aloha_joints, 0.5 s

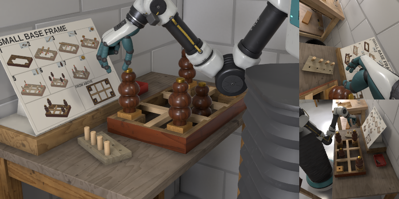R joints 19 18 122 15 -102 -4, 470 -308 230, 3 -17 -98, 99 16 0, 31, tips 15 24 124, 24 70 126, 6 70 125, -10 41 66, -21 39 59. Torso joints 404. Base. Camera 408 908 566, -3 -94 -34, -100 3 -1
[0.335, 0.316, 2.136, 0.260, -1.779, -0.077, 0.33, 0.015, 0.024, 0.124, 0.024, 0.070, 0.126, 0.006, 0.070, 0.125, -0.010, 0.041, 0.066, -0.021, 0.039, 0.059, 0.404, 0.000, 0.000, 0.000]

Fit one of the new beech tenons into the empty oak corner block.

[0.329, 0.060, 1.991, 0.289, -1.692, -0.337, 0.33, 0.015, 0.023, 0.125, 0.023, 0.070, 0.126, 0.006, 0.070, 0.125, -0.010, 0.041, 0.065, -0.021, 0.039, 0.059, 0.404, 0.000, 0.000, 0.000]
